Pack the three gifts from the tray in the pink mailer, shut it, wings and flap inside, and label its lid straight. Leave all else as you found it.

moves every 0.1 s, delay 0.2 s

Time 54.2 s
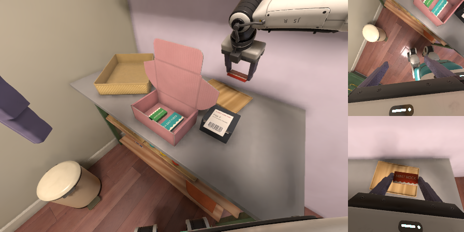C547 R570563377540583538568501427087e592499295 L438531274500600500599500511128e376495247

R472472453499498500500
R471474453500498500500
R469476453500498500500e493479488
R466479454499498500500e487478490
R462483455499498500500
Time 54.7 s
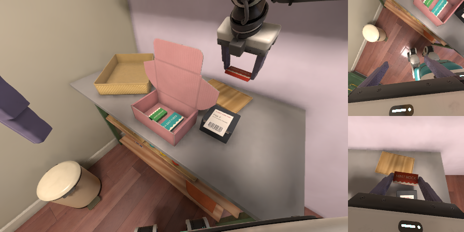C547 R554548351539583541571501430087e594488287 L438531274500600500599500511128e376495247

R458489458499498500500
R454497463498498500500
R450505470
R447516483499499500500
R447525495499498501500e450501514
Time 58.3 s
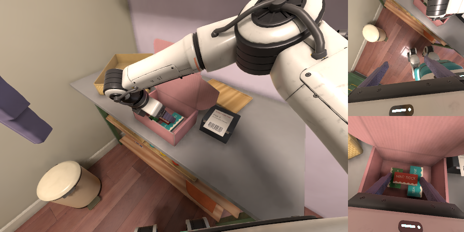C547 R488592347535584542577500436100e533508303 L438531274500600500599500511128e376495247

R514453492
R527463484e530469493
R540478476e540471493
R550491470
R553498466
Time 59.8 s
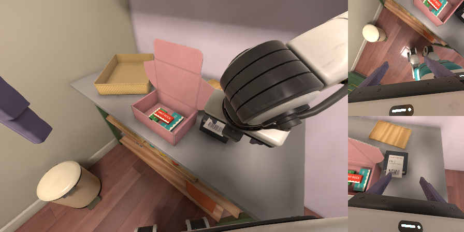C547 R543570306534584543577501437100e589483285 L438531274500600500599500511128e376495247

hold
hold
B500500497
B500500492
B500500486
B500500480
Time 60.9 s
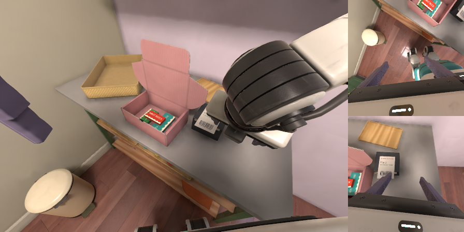C547 R544570306535584542577500436100e590483284 L438531274500600500599500511128e376495249

B500500448
B500500443
B500500439
B500500435
B500500432
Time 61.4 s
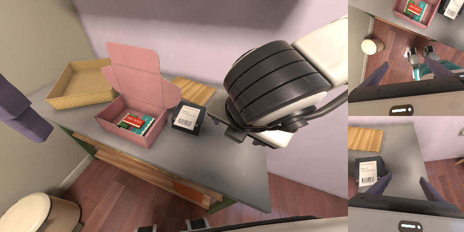C547 R544570306535584542577500436100e590483283 L438531274500600500599500511128e377495250

R501500500 B500500428
B500500425
B500500423
B500500421
B500500418
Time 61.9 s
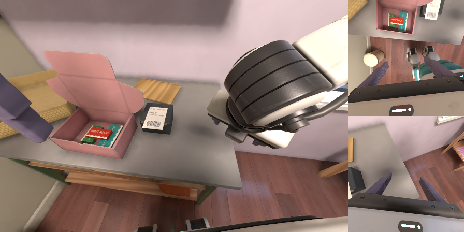C547 R544570306535584542577500436100e591483282 L438531274500600500599500511128e377495251

B500500417
B500500416
B500500415
B500500415
B500500415
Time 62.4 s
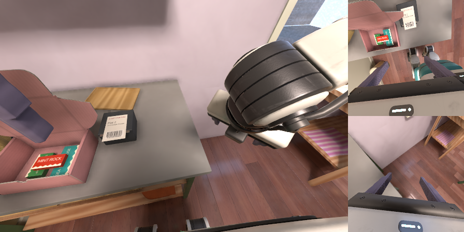C547 R544570306535584542577500436100e591483282 L438531274500600500599500511128e377495251

B500500416
B500500416
B500500418
B500500420
B500500422
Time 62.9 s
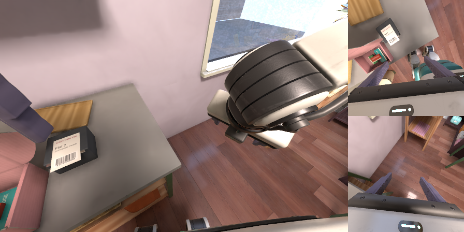C547 R544570306535584542577500436100e591483282 L438531274500600500599500511128e377495251

B500500424
B500500427
B500500431
B500500435
B500500438
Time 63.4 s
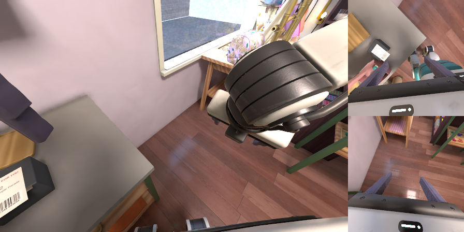C547 R544570306535584542577500436100e591483283 L438531274500600500599500511128e377495250

B500500442
B500500447
B500500452
R499500500 B500500456
B500500461
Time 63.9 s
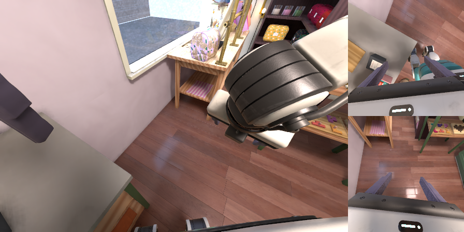C547 R544570306535584542577500436100e590483283 L438531274500600500599500511128e376495249

B500500467
B500500473
L499500499 B500500479
B500500484
R499500500 B500500490
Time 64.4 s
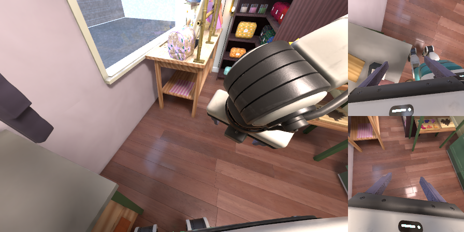C547 R544570306535584542577500436100e589483285 L438531274500600500599500511128e376495248

hold
B495500500
B485500500
B473500499
B462500499
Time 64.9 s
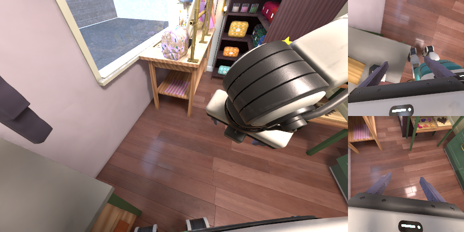C547 R544570306535584542577500436100e589483284 L438531274500600500599500511128e376495245

B453500500
B445500500
B440500499
B436500499
B435500500
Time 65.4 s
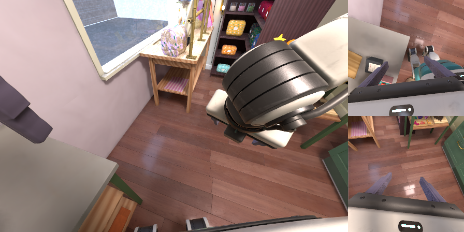C547 R544570306535584542577500436100e589483282 L438531274500600500599500511128e376495243

B436500500
B439500499
B443500499
B450500500
B459500500
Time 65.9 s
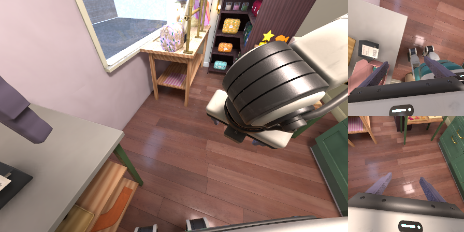C547 R544570306535584542577500436100e589483282 L438531274500600500599500511128e376495244

B469500500
B479500499
B490500500
B498500504
B501500512
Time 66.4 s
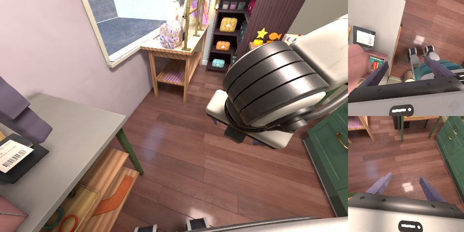C547 R544570306535584543577500436100e588483286 L438531274500600500599500511128e376495247

B501500522
B500500532
R499500500 L499500499 B500500541
B500500549
R499500500500499500500 B499500557
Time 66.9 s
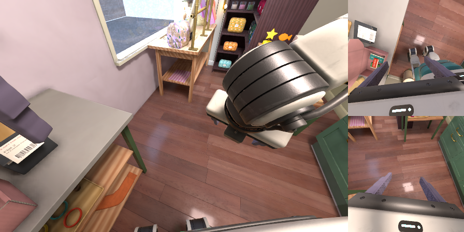C547 R543570306535584542577500436100e587483287 L438531274500600500599500511128e375495245

R500500500 B499500564
B500500569
B500500573
L500500500 B500500577
B500500579
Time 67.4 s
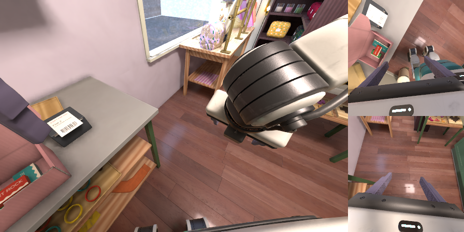C547 R543570306534584543578500437100e586483288 L438531274500600500599500511128e375495243

R499500500 B500500580
B500500579
B500500577
B500500574
L500500500 B500500570
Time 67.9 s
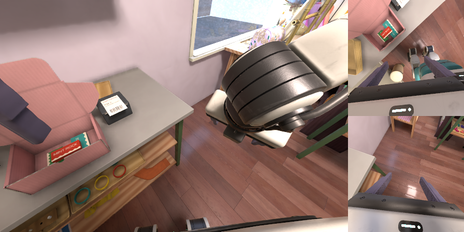C547 R543570306535584542578500437100e586483288 L438531274500600500599500511128e375495243

B500500565
B500500558
B500500551
R501500500 B500500542
B500500533
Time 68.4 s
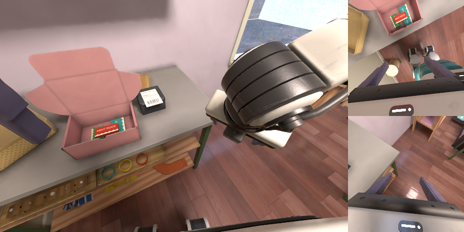C547 R543570306535584543578500437100e587483287 L438531274500600500599500511128e375495244

L501500501 B500500524
B500500514
R501500499
hold
hold
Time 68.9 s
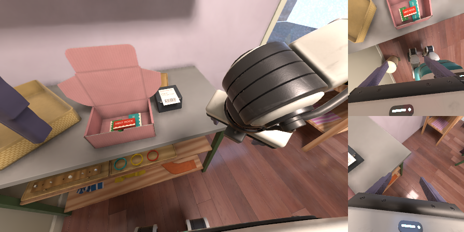C547 R543570306535584543578500437100e589483285 L438531274500600500599500511128e376495247

hold
R495498507500495500460 L500503504500498500460
R489495515500489500460 L501507510500495500460
R483493523499482499460 L502513519500491500460
R478491529499477499500 L502518527500487500500
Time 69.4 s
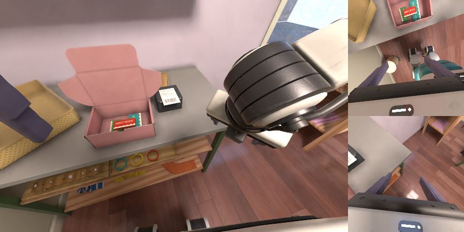C547 R542569308532584544581500441100e590484286 L438532275500600500599500513128e376496248

R477491531499474499500 L501520532500484500500
R478491529499472499500 L500519534501482499460e504502510
R479492526499472500500 L497516533501480499460
R479492525499472500500e518512497 L493513532501480500460
R480493524499472499500e517511497 L490509532501480500460
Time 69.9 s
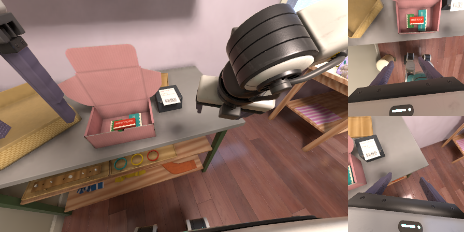C547 R531565323511585552598497483100e597490286 L439541291501600499592500540088e378497254

R481493522499472499460 L488505531500480500465
R482494521499472500480 L485502528500480500500
R483495521499472500500 L483500527501480500500
R484496521499472499500 L482497526501480500500
R485497520499472499500 L481496525501480500500
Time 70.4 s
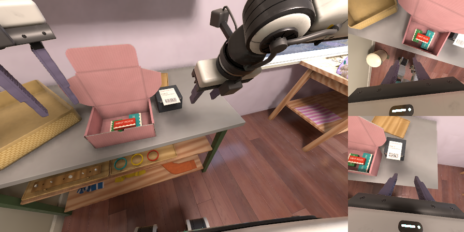C547 R520561336485586548594497535048e604498286 L432545307501600499570500572048e380498258

R485499520500472499500 L480496525501480500500e504496503
R486502520500472499500 L479496525500480500500
R485504520499472499500 L479495525500480500500
R485507520499472499500 L478497525500480500500
R484508520500472500500 L478498526501481500500
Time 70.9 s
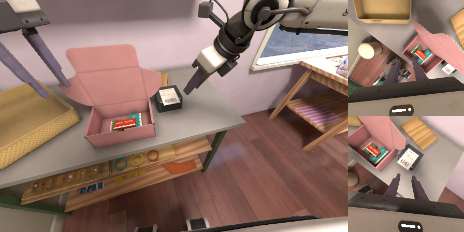C547 R512561347465588533564497577041e602506292 L421543321502600499538500593040e382497261

R484508520500472500500 L478500527501481501500
R483508521500472499500 L478504529500480501500
R482509522500472498500 L478508530500480500500
R480510523500473499500 L481513528501483500500
R480510522500475499500 L485515524501486500500
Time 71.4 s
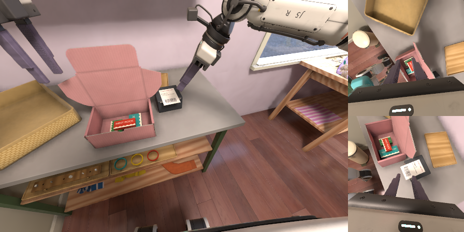C547 R503565358455589509516498599041e587515304 L410543336502600500501500600040e388498269

R482508517500480499500 L490513517501489500500
R485506512500486499500 L494511511501493501500
R492503506501493500500 L498506505501497501500
L500502502
L501500500500500500500
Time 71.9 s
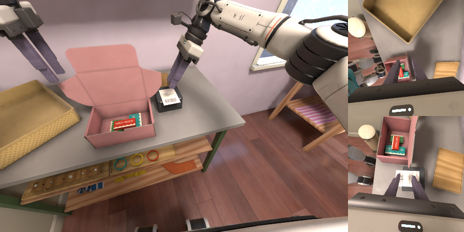C547 R494570366456589490478500598041e563520310 L404550346502600501479500598040e391501274

hold
hold
hold
L500499500
R501499500
hold
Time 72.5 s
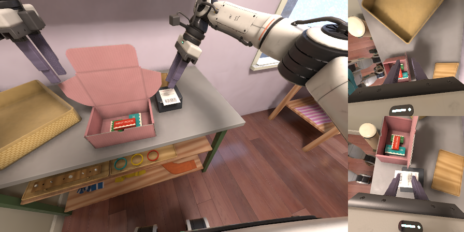C547 R494570367456589491478499598041e563520310 L404550346502600501479500598040e391501274

hold
hold
R495501499 L500505500
R489502498 L500511500e497501497
R482502496 L499519500
R477502495 L500523500
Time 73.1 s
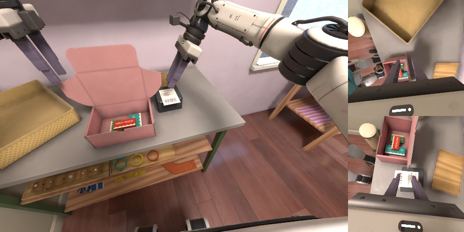C547 R492570366455589491478499598041e562520310 L404551346501600501479500598040e390502273

R480502495 L500521500
R486502497 L500515500
R493501498 L500507500501500500500
hold
hold
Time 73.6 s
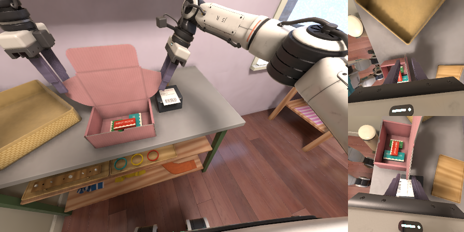C547 R483571364456589491478499598041e557520310 L404561346502600501479499598040e388505273

hold
R500500501500500500460 L501500500500500500460
hold
L500500500
hold
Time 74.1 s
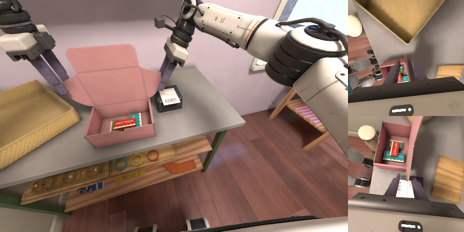C547 R483571364456589491478499598041e556520310 L404561346502600502479499598040e387505272

hold
hold
hold
hold
R501500498500505500500 L501500498500495500500
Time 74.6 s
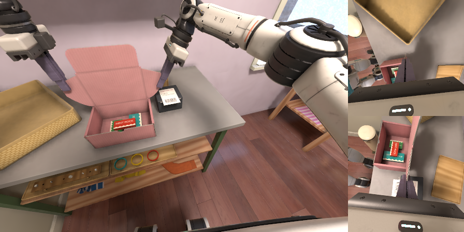C547 R483571364456589491478499598002e556520310 L404561346502600502479499598002e387505272

R501500495500511500500e524493498 L502500495500489500500
R501500491500518500500 L503500491500481500500
R500500488500524500500 L505500489500475500500
R499500486500527500500 L507500488499473499500
R498499485499528500500 L508500488499472499500
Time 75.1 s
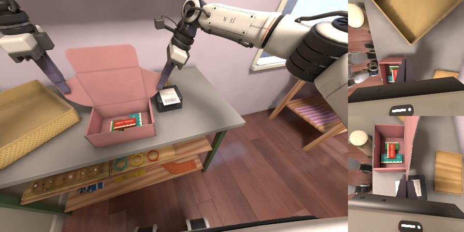C547 R483571361454589503504499600002e569516309 L405561343501600503454498589002e385504269

R496499486499528500500 L509500489499471499500e498493493
R494499487500528500500 L510500490499471499500
R493500487499528500500 L512500492499471500500
R492500488499528500500 L512500493499471500500
R491499489499528500500e477472492 L513500494499472499500
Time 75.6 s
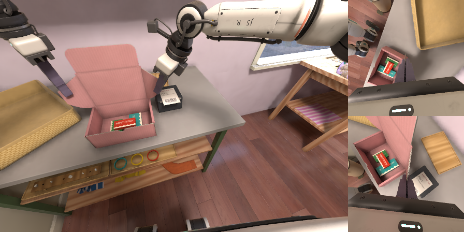C547 R481571354461589526554499584002e575505304 L410561337501600503415499553002e383501265

R490499490500528500500 L513500495499472499500
R489499492500528500500 L514500497500471500500
R488500493500528500500 L514500498500471500500
R488501493502527501500 L514502498502473499500e504492499
R489503492506525502500 L514504496506475500500
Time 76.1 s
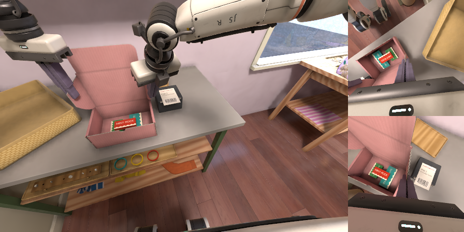C547 R476571349479588542590500544002e559492300 L417561335500600503400500501002e385499265

R493507491512518504500 L512507492512481501500
R497511491518511505500 L508512487518488503500
R501514490523504505500 L505517484523495505500
R503515491524501505500 L504519483524499505500
R502513493519500504500e476508498 L503516486519500504500e481520480
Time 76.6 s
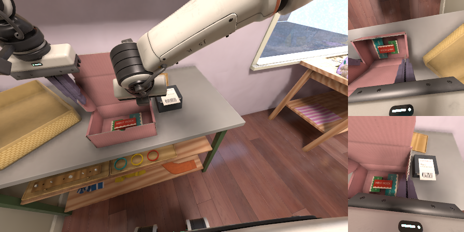C547 R473575345486571569598502518002e544485293 L422566330492595531404501472002e377497254

R501509497512501502500e486515507 L502512491513500503500
R500504499506501501500e494511507 L501507496
L501502499501500500500
L501501499
hold
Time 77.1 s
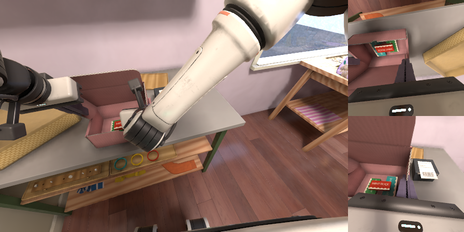C547 R473580342483554582598503518002e536489294 L423571326488586550404503472002e372503248

L500500500500500500500
hold
hold
R500500500
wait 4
L500500500500500500540
L500500500500500500540
L500500500500500500540
L500500500500500500540
L500500500500500500540
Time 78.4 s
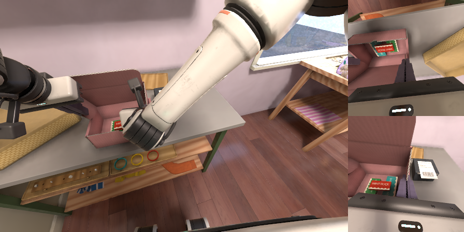C547 R473580343483554582598503518002e537489294 L423571326488586550404502472003e372503248

L500500500501500500540
L500500500501500500532
hold
hold
L501495496
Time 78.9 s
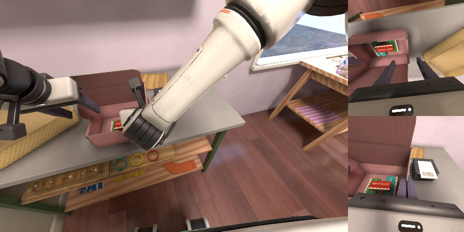C547 R473580343483555582598503518002e537489294 L423571326488585550404502473075e372503248

L503488490
L499481485499500502500
L490477481498501505500
L475481483496503508500
L460491489495506511500
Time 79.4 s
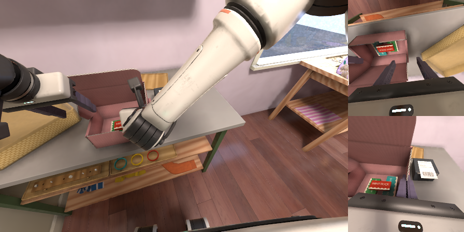C547 R473580342483555582598503518002e537489294 L422564320485586550404499473075e371502243

L461495498495512510500e490514480
L475490504496518506500
L489485508496523502500
L497482510497526500500
L499481511497527499500
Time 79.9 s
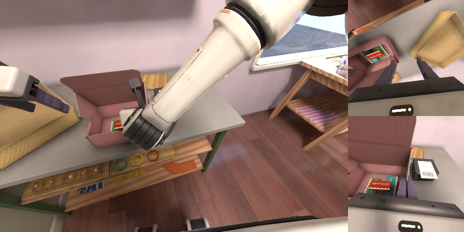C547 R473580343483555582598503518002e537489294 L407557320487587547401485501075e365509233

L500481510497528498500
L501482510497528498500
L503482511497528498500
L509484515497528499500e507487516
L516488519498528499500e512481524
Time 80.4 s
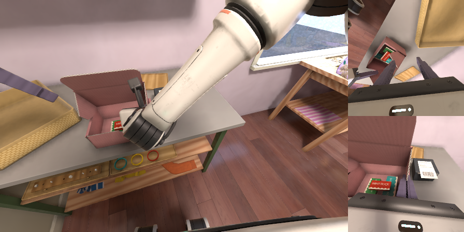C547 R473580342483555582598503518002e537489294 L407547325514590541414491551075e365510234

L521492522498528498500
L524493524497527498500
L526494524497527498500
L528494524498527498500
L535495519499522498500
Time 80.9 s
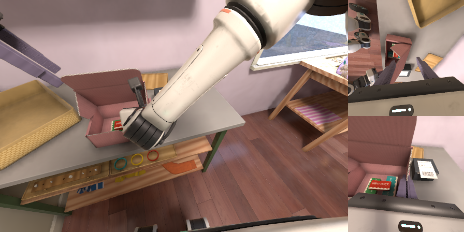C547 R474580343484555582599504516002e537489294 L418542337535591522451497587075e375501253

L543498513499514498500
L543505504500507499500
L538513496e500498499
L528522493500496500500e493501492
L518529493497494499500e492506494
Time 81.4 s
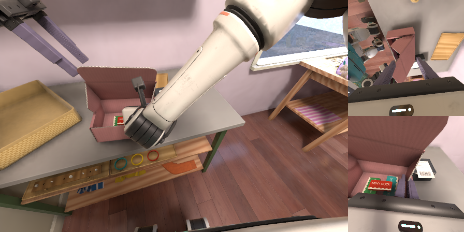C547 R476580345487554583599504513009e537490295 L435538338542591506479503598077e385499266

L509531491493495498500
R499500499500498497500 L501525490490497497500
L500529494488498497500
R499501500 L500531499488499498500
L497530504490499498500
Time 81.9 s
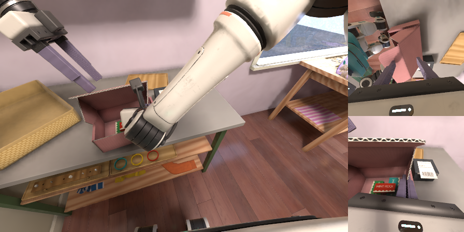C547 R473579343482554583598505518003e537489295 L440551333546588492477521595076e384503269

L496529508491498498500
L495524510493498499500
L497518508495499500500
L498512505
hold
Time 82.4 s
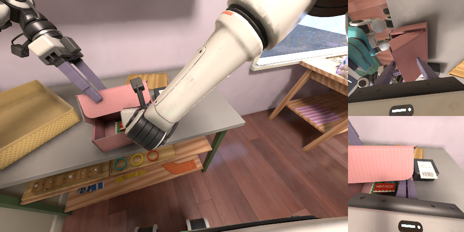C547 R473579343482554583598505518003e537490295 L440561335551583476478539589076e390510278

L497510504
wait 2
L498508504
L498506503502499501500
L500503501502498501500
L502501500502497501500
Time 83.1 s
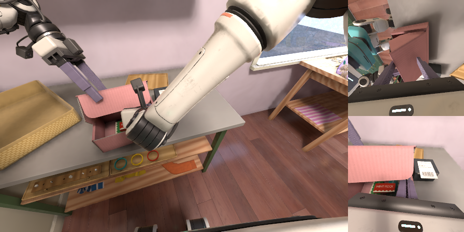C547 R473579343482554582598505518003e537490295 L440562335551582474479541589076e391511279

L505502498502494501500
L507504497502491501500
L506506497502490502500
L504506498502492502500e490494487
L502504500502495501500
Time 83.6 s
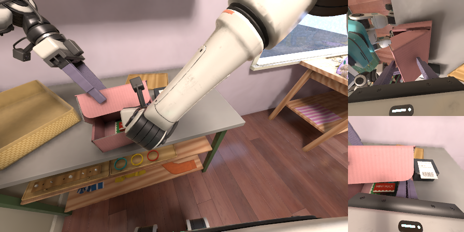C547 R473579343482554582598505518003e538489295 L443562334552583481469540586075e387510275

L501503500
hold
L500503500500499500497
R499501499500500497524 L500503500500500500496
L500503500500500500509
hold
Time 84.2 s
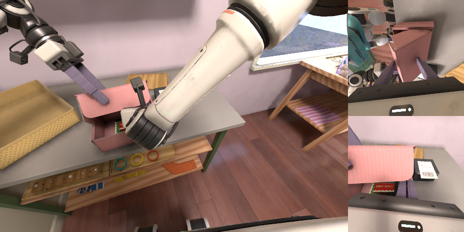C547 R473579343482554582598505518003e538489295 L443563334553583484465538585075e386508273

hold
hold
R503499497500498499500
R507499492500496499500
R513499485500493499500 L499501499
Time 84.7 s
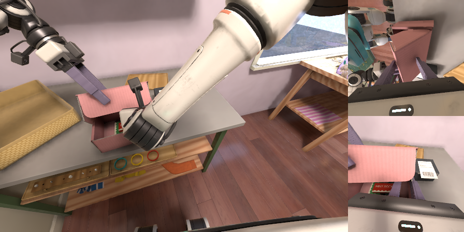C547 R473579342483554582598503519027e538489294 L444563334553583484465538585072e386509273

R519498479500490499500
R524497481e522488497
R526498490500501500500e513491496
R531498499500511500500e506495496
R540498506500519500500e502497497
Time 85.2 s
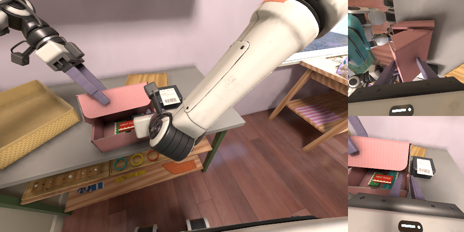C547 R483578334474554580595502530027e547484293 L444563333553583484465539585075e386509273

R539498508500520499500e500498498
R529498506500516499500e500499500
R517499503500510500500e499499500
hold
hold
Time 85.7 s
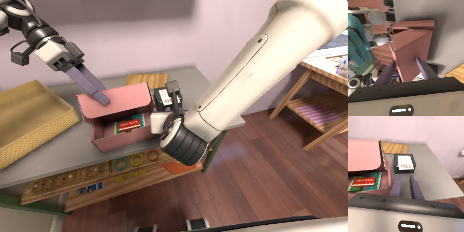C547 R500577336497554584600502502027e549483292 L444563333553583484465539585075e386509273

hold
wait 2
R499501500
hold
hold
L498502500501500501500
